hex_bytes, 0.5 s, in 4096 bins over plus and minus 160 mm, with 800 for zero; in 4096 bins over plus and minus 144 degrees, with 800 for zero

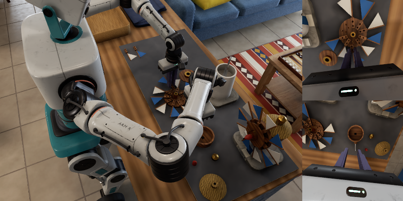R 156 790 490, 0 100 0, 38 0 -92, 38. L 92 895 787, 0 100 0, -88 0 -48, 11. Base. Camera 1770, -1 79 61, 100 1 0

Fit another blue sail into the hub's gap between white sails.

800800800800800800B358AB83782F7FE7FB85CFF9800800800
